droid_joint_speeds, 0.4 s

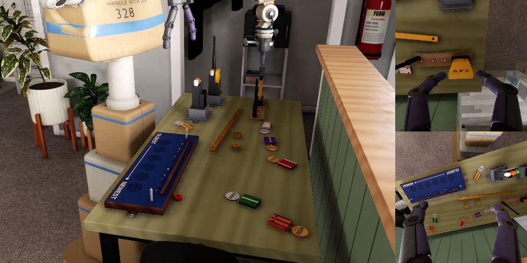R joints 131 10 -105 103 -73 37 94, 341 -108 333, 0 0 -100, 0 100 0, 126, tips 0 -74 146, 0 74 147. L joints 102 38 -120 84 -68 11 64, 436 347 134, 0 0 -100, -30 95 0, 60, tips 0 38 146, 0 -38 146. Torso joints 619. Base. Camera 920 -1023 533, -45 79 -42, 87 50 1

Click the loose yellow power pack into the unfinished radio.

[0.00, 0.00, 0.00, 0.00, 0.00, 0.00, 0.00, 0.00, 0.000, 0.000, 0.000, 0.000, 0.000, 0.000, 0.00, 0.00, 0.00, 0.00, 0.00, 0.00, 0.00, 0.65, 0.000, -0.013, 0.000, 0.000, 0.012, 0.000, 0.000, 0.000, 0.000, 0.000]
